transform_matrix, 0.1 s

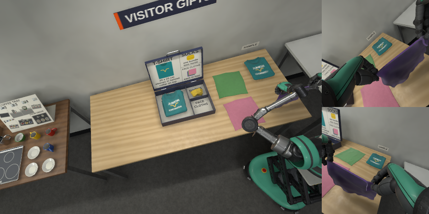R 471 -102 1074, 1 43 -90, 100 6 4, 1, tips 14 37 125, 20 53 126, 4 53 126, -13 47 122, -27 49 109. L 468 95 1075, 0 -1 -100, -99 15 0, 0, tips 12 -43 125, 22 -54 127, 5 -54 128, -13 -47 122, -28 -49 109. Base. Camera -54 878 2270, 48 4 -87, -21 -96 -16
right matrix: -0.072 0.997 0.006 0.471 0.902 0.062 0.428 -0.102 0.427 0.036 -0.904 1.074; gripper: 0.001; thumb: 0.014 0.037 0.125; index: 0.020 0.053 0.126; middle: 0.004 0.053 0.126; ring: -0.013 0.047 0.122; little: -0.027 0.049 0.109
left matrix: -0.146 -0.989 0.004 0.468 -0.989 0.146 -0.006 0.095 0.005 -0.005 -1.000 1.075; gripper: 0.000; thumb: 0.012 -0.043 0.125; index: 0.022 -0.054 0.127; middle: 0.005 -0.054 0.128; ring: -0.013 -0.047 0.122; little: -0.028 -0.049 0.109
base: 0.000 0.000 0.000

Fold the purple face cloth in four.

right matrix: -0.072 0.997 0.006 0.471 0.902 0.062 0.428 -0.102 0.426 0.036 -0.904 1.074; gripper: 0.000; thumb: 0.019 0.072 0.108; index: 0.020 0.033 0.117; middle: 0.005 0.043 0.120; little: -0.027 0.050 0.109
left matrix: -0.145 -0.989 0.003 0.468 -0.989 0.145 -0.006 0.095 0.006 -0.004 -1.000 1.075; thumb: 0.019 -0.078 0.108; index: 0.019 -0.031 0.117; middle: 0.005 -0.041 0.121
